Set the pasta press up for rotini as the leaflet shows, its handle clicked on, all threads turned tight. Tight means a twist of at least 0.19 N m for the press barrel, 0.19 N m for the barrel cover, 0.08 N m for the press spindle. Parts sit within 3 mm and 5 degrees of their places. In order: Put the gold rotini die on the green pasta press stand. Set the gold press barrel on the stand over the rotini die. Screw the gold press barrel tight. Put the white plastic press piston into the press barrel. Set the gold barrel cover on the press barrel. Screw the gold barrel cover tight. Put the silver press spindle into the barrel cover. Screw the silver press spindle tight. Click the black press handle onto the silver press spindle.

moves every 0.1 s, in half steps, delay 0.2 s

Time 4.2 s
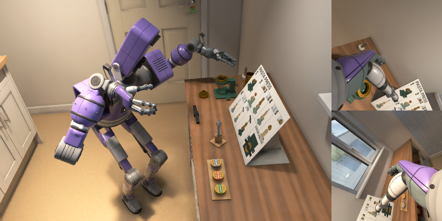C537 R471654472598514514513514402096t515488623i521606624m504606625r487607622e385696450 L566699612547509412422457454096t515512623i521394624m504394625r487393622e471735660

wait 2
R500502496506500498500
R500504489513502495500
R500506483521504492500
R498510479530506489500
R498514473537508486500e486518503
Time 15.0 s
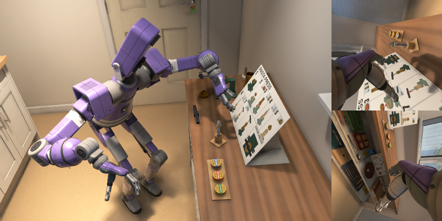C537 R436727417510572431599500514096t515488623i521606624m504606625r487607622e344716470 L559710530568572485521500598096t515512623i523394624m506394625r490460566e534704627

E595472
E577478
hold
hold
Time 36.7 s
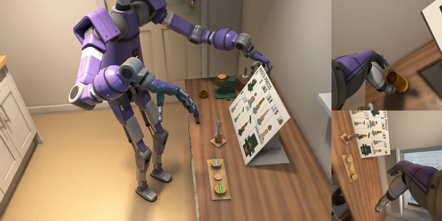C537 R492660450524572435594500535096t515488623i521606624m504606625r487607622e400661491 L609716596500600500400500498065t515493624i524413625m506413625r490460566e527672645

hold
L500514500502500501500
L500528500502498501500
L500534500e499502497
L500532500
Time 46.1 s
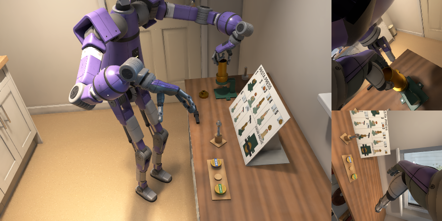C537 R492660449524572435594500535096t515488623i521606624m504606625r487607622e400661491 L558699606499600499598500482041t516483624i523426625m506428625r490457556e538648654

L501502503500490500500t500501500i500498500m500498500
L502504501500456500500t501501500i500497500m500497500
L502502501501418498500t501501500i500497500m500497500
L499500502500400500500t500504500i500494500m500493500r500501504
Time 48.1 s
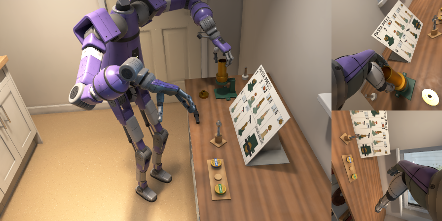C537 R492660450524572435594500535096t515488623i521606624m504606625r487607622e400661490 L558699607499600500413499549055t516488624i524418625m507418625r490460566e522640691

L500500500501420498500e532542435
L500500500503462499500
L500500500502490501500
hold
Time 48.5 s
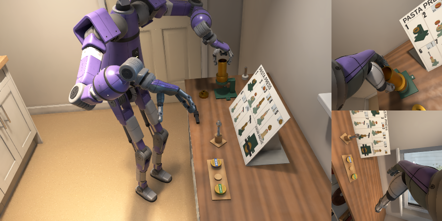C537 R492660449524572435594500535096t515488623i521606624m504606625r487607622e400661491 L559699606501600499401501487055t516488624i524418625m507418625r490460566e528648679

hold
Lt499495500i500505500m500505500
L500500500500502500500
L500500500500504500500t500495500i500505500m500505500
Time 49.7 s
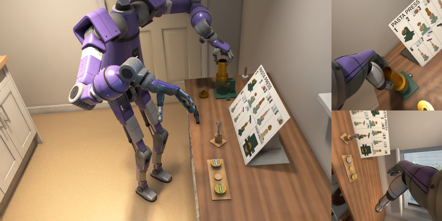C537 R492660450525572435594500535096t515488623i521606624m504606625r487607622e400661491 L559699606499600501412499547041t515480624i524424625m505425625r490460562e522640690

L498500499500582500500r500500497
L497502501499574502500
L499502502499576502500t502473492m501516495r500499497
L500502500499576502500
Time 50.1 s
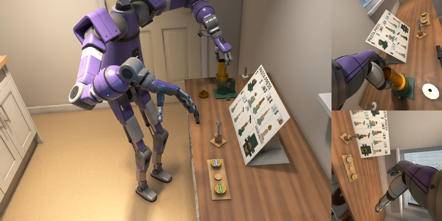C537 R492660450524572435594500535096t515488623i521606624m504606625r487607622e400661491 L559699606500600501450499587041t515480624i524424625m505425625r490460559e519635695

L498500499499580502500
L498500499500588500500r500499499
L497500501500596500500e535528451
L497500501500600500500
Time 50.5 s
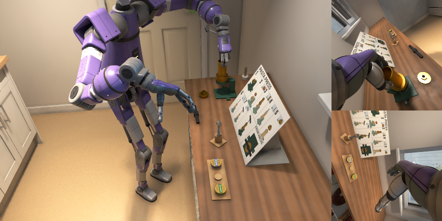C537 R492660450524572435594500535096t515488623i521606624m504606625r487607622e400661491 L559699606500600500508500600041t514481624i524425625m506425625r490459557e523639690

L498500499500602500500r500499499
L498500499500604500500
L497500501501602498500e538514414
L497500501503600499500
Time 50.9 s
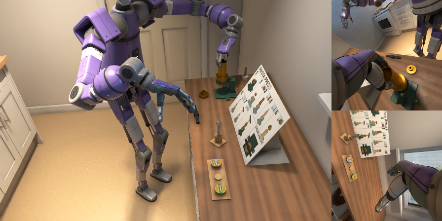C537 R492660450524572435594500535096t515488623i521606624m504606625r487607622e400661490 L559699606500600499575501566041t514481624i524426625m506426625r490457556e532645674

L499500502503602499500
L498500499503604499500t504470492i498514497m500514496e527484427
L499500502503582499500e521468450
L499500502503542499500
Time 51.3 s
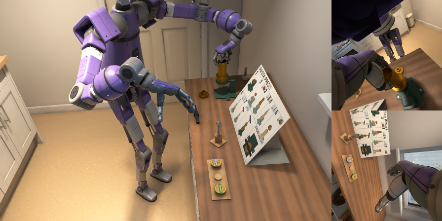C537 R493660449524572435594500535096t515488623i521606624m504606625r487607622e400661491 L559699606500600499600500496041t515482624i524426625m506426625r490457556e538645657

L499500502501510498500
hold
hold
Lt501483497i499508499m500507498
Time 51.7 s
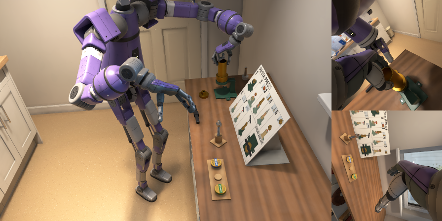C537 R492660450524572435594500535096t515488623i521606624m504606625r487607622e400661491 L559699606500600500597500477041t515482624i524426625m506426625r490457556e539643654

Lt500498500i500501500m500501500e501490503
L499500502500498500500t500501500i500499500m500499500
L499500502500490500500t500501500i500498500m500498500e502488507
L499500502500456500500t500501500i500498500m500498500e497492526
L502500501500420500500t501501500i500497500m500497500
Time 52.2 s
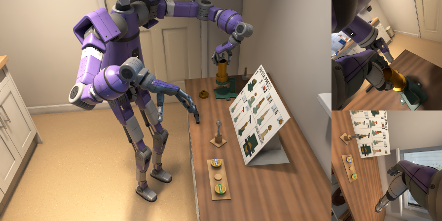C537 R492660450524572435594500535096t515488623i521606624m504606625r487607622e400661491 L558699606500600500598500480045t514485624i524425626m506425625r490457556e540641654

L501500503500404500500t501505500i500494500m500494500r500501503
L499500502500400500500t501504500i500495500r500501505
L500500500498400499500t500502500i500497500r500501505
L501500498498398499500t500499500r500501506
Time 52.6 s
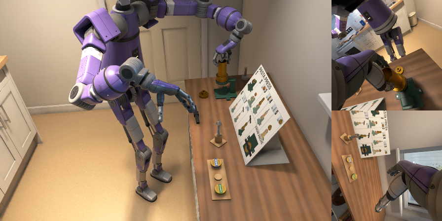C537 R492660450525572435594500535096t515488623i521606624m504606625r487607622e400661491 L559699607500600501593500536053t515488625i524420626m506420626r490458557e536641668

L500498500500398500500r500501505
L500498500498400499500r500501504
L500500500498404499500
L500500500498406499500
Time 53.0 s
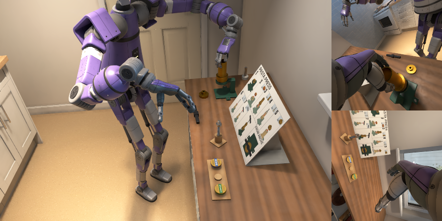C537 R492660450525572435594500535096t515488623i521606624m504606625r487607622e400661491 L559699607500600501543499590055t515488624i524419626m506418626r490459565e527637685

L500500500498416499500
L498498499498424499500
L498498499498428499500
L498500499500428500500
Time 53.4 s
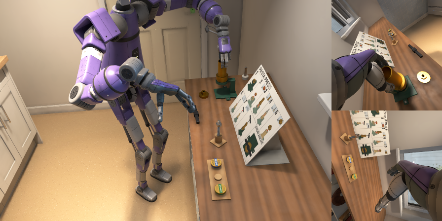C537 R492660450524572435594500535096t515488623i521606624m504606625r487607622e400661491 L559699607500600501471499596054t515488625i524419626m506418626r490460566e520633694

L501500498500426500500
L503498499498422499500
L503498499498412499500e523514472
L503500499500402500500
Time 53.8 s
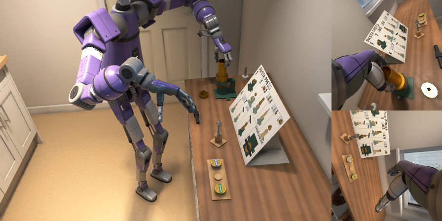C537 R492660450524572435594500535096t515488623i521606624m504606625r487607622e400661491 L558700607499600500424499566054t515488625i524419626m506418626r490460566e520634694

L503498499501402498500
L501500498501414498500
L500500500501454498500
L500500500502486501500
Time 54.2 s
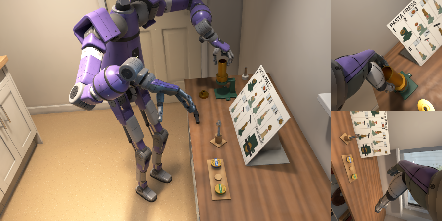C537 R492660450524572435594500535096t515488623i521606624m504606625r487607622e400661491 L558699606500600499400500508054t515488625i524419626m506418626r490460566e528640682

hold
hold
Lt500496500i500504500m500505500
L500502500500502500500t500490500i500505500
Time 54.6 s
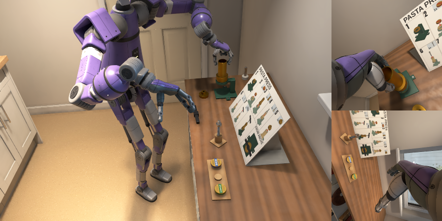C537 R492660450524572435594500535096t515488623i521606624m504606625r487607622e400661491 L559699606500600500400500495054t515488625i524419626m506418626r490460566e529641681

L500502500500504500500t500495500i500505500m500505500
L499500502t500496500i500506500m500505500
L500500500500502500500t500496499i500503499m500503499
L500500500500510500500t500485497i499507499m500507498r500500498
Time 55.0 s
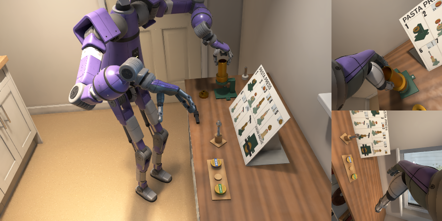C537 R492660450524572435594500535096t515488623i521606624m504606625r487607622e400661491 L559699606500600500400500497045t516483625i524423626m506423626r490460566e529641681

L500500500500548500500t501474493i498512497m500511496r500500497
L500500500500586500500t501471492i498514497m500513496
L499500502500598500500t502471492i499515497m500514496r500500497
L499500502499596502500r500500497
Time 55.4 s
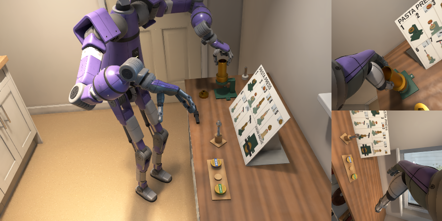C537 R492660449525572435594500535096t515488623i521606624m504606625r487607622e400661491 L559699606500600500403500522042t516481624i523424625m506424625r490460563e524637688

L499500502499586502500
L498500499497580501500t501472492r500500497
L498500499498574499500
L500500500500572500500
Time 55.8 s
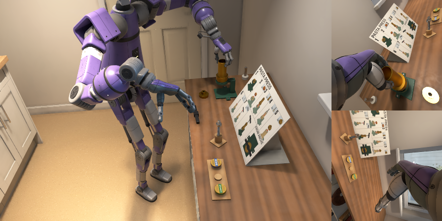C537 R492660449524572435594500535096t515488623i521606624m504606625r487607622e400661491 L559700606500600501439499579041t516480624i524424625m506424625r490460560e520633694

L500500500500574500500m500515496r500499498
L500500500500574500500
L500500500500584500500e531512462
L498500499500598500500t503472492r500499499
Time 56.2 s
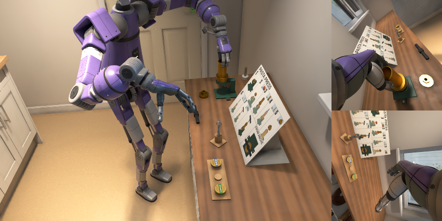C537 R492660450524572435594500535096t515488623i521606624m504606625r487607622e400661491 L559700606500600501496499600041t515481624i524425625m506424625r490459557e522635691

L498500499500608500500
L498500499500610500500
L498500499500608500500e544516410
L498500499502610501500
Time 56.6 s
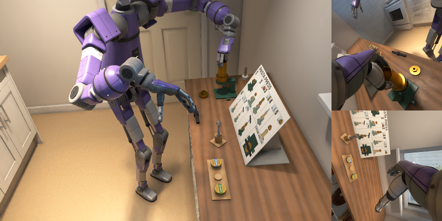C537 R493660450524572435594500535096t515488623i521606624m504606625r487607622e400661490 L559700606500600500559500580041t515481624i524425625m506424625r490458556e532640677

L498500499503612499500
L497500501503610499500
L497500501503582499500
L497500501503536499500
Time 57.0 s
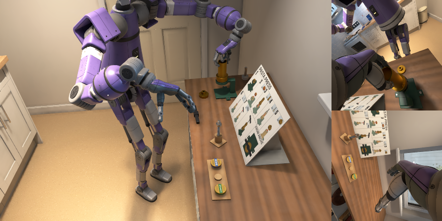C537 R493660449524572435594500535096t515488623i521606624m504606625r487607622e400661491 L559700606500600499600500499041t515482624i524426625m506425625r490458556e538642658

Le504492495
hold
hold
Lt502472493i498512498m499512497r500499499
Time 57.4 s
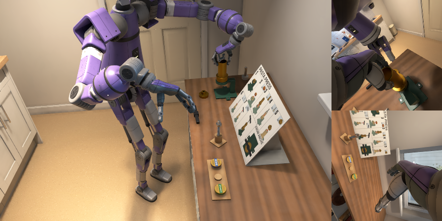C537 R493660450524572435594500535096t515488623i521606624m504606625r487607622e400661491 L559700606500600500599500483041t516482624i524426625m506426625r490458556e539641654

L499500502500498500500t501486498i499506499m500506499
Lt500501500i501500500m501500500r500501500
L497500501501496498500i500499500m500499500r500501501
L499500502501490498500t500501500i500498500m500498500
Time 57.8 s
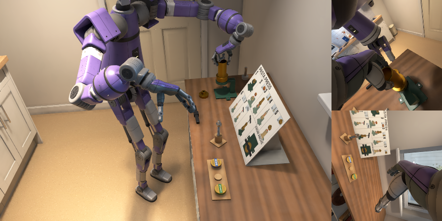C537 R492660450524572435594500535096t515488623i521606624m504606625r487607622e400661491 L559700606499600500599501484042t516483624i524426625m506425626r490457555e539641654

L499500502500456500500t500501500i500497500m500498500
L500500500500420500500t501502500i500496500m500497500
L501500503500402500500t500505500i500495500m500495500r500501504
L501500503500400500500t500503500r500501505e472490581
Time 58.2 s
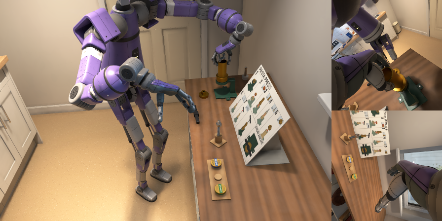C537 R492660449524572435594500535096t515488623i521606624m504606625r487607622e400661491 L558700606500600500600500507048t515486624i524423625m506423626r490458556e538641661

L500500500500400500500t499501500r500502506
L501500498498400499500r500501505
L500500500498400499500r500500504
L499500502498400499500t500499500r500500503
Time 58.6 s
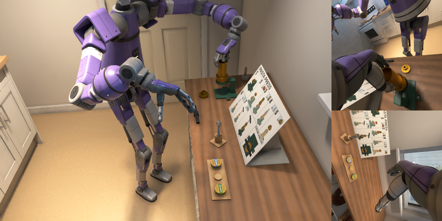C537 R492660450525572435594500535096t515488623i521606624m504606625r487607622e400661491 L559700606500600501568499573055t515489624i524419625m506418626r490460562e531639678

L500498500498410499500
L500500500498416499500i499500500
L500500500498420499500
L498500499500428500500
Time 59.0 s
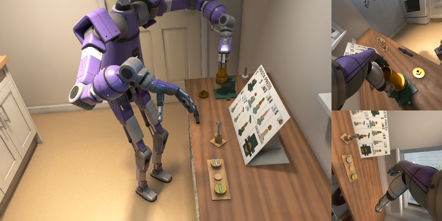C537 R492660450525572435594500535096t515488623i521606624m504606625r487607622e400661491 L559700607500600501495499600055t515488624i524419625m506418626r490460566e522634691

L498498499500428500500
L500500500500426500500
L501500498498424499500
L501498498498422499500
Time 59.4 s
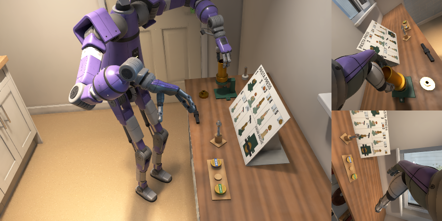C537 R492660450524572435594500535096t515488623i521606624m504606625r487607622e400661491 L558700607499600501450499586054t515488624i523419625m506418626r490460566e519633694

L503498499500414500500e526514471
L503500499501406498500
L503500499501402498500
L500500500500408500500
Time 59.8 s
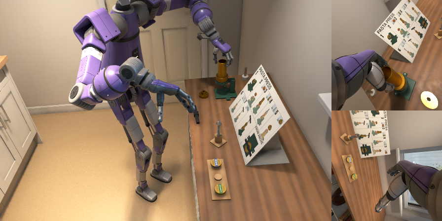C537 R492660450524572435594500535096t515488623i521606624m504606625r487607622e400661490 L558700606500600500405500532054t515488624i523419625m506418626r490460566e524637689

L500500500502446501500
L500500500502480501500
hold
hold
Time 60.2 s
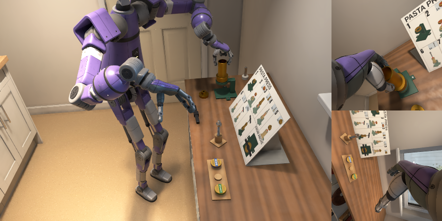C537 R492660449524572435594500535096t515488623i521606624m504606625r487607622e400661490 L559700606500600499401500489054t515488624i523419625m506418626r490460566e530642679

L500502500502502501500t500497500i500503500m500504500
Lt500491500i500509500m500506500
L500500500500504500500t500495500i500505500
Lt500496500i500501500m500506500
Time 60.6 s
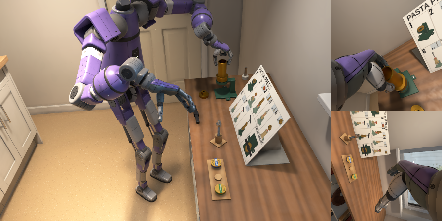C537 R492660450524572435594500535096t515488623i521606624m504606625r487607622e400661490 L558700606500600500401500489051t515487625i523420625m506420626r490460566e530642679

L500500500500502500500t500496499i500503499m500503499
L500500500500510500500t501485497i500509499m500507498r500499498
L498500499500544500500t502474494i499514498m500512496r500500497
L498500499500582500500t502472493i499515498m499513496r500500497
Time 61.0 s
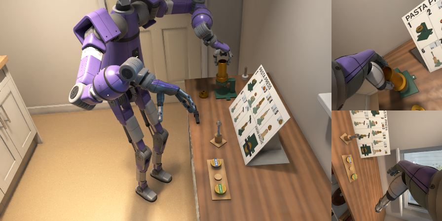C537 R492660450524572435594500535096t515488623i521606624m504606625r487607622e400661490 L559700606500600500400500492044t515483624i523423625m506424626r490460566e529641680

L498500499500598500500t502471493i498516497m499514496r500500497
L498500499499600502500r500500497
L498500499499588502500t502472492r500500497
L497500501497578501500r500500497
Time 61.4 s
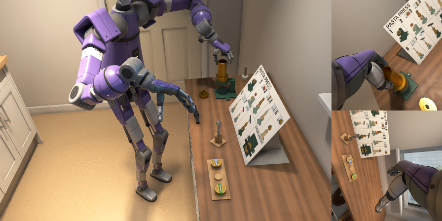C537 R492660450525572435594500535096t515488623i521606624m504606625r487607622e400661490 L559700606500600501419499558041t515480624i523424626m505425625r490460561e521635692

L497500501498574499500
L500500500500574500500i499517496m501515495r500499497
L500500500500572500500
L498500499500576500500
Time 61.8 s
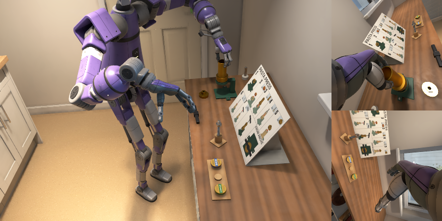C537 R492660450524572435594500535096t515488623i521606624m504606625r487607622e400661490 L559700607500600500457500590041t515480624i523424626m505425625r490460559e520633694

L498500499500584500500r500499499e527512467
L498500499500588500500
L498500499500594500500
L497500501500600500500e545520429
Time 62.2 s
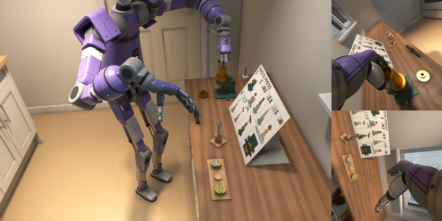C537 R492660450524572435594500535096t515488623i521606624m504606625r487607622e400661491 L559700606500600500515500599041t515480624i524424625m506425625r490458556e525636687

L497500501500602500500
L497500501502602501500
L497500501502600501500
L497500501500602500500e528502419
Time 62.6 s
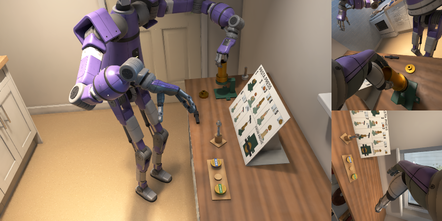C537 R493660450524572435594500535096t515488623i521606624m504606625r487607622e400661490 L559700606500600500584500554041t514481624i524425625m506425625r490458556e535640670

L497500501501602498500
L497500501503592499500
L497500501503554499500i498514497m500513496r500499500
hold
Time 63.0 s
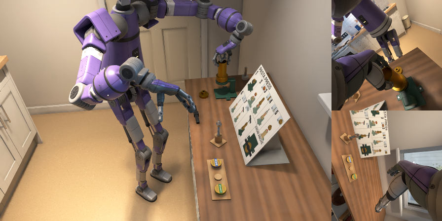C537 R492660449524572435594500535096t515488623i521606624m504606625r487607622e400661490 L559700606500600499598500482041t515482624i524426625m506426625r490458556e539641654

hold
Lt501479495i498510498m500509497
Lt500494499i500503499m500503499
L499500502500496500500t500501500i500499500m500499500
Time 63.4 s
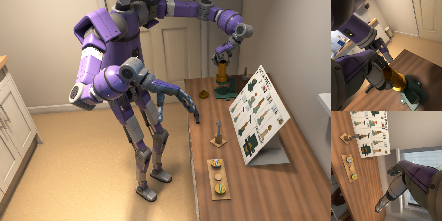C537 R492660450524572435594500535096t515488623i521606624m504606625r487607622e400661490 L559700606500600500597500475041t515482624i524425625m506426625r490457556e540641653

L499500502500490500500t500501500i500498500m500498500
L499500502500458500500t500501500i500498500m500498500
L501500503500420500500t501501500i500497500m500498500e488498551
L501500503500406500500t501505500i500494500m500494500r500501502
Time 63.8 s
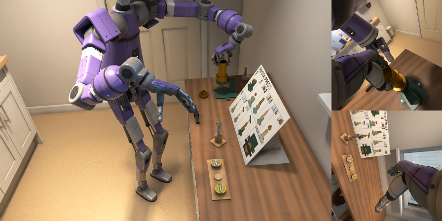C537 R492660449524572435594500535096t515488623i521606624m504606625r487607622e400661490 L558700606500600500600500498047t515486624i524423625m506424625r490457556e539641656

L499500502500404500500t500504500i500496500m500495500r500501505
L499502502500400500500t500502500r500501505
L500500500500400500500r500501506e464482585
L500498500500400500500r500501505
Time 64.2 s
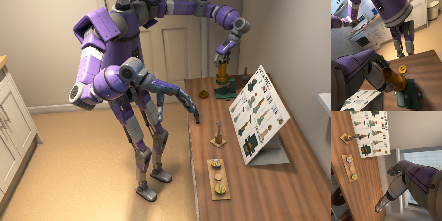C537 R492660450524572435594500535096t515488623i521606624m504606625r487607622e400661491 L558700606500600501582500558055t515489624i524419625m506419625r490458560e534641671

L500498500498400499500r500501504
L500500500498400499500t500499500r500501502
L500500500498404499500
L500498500498414499500
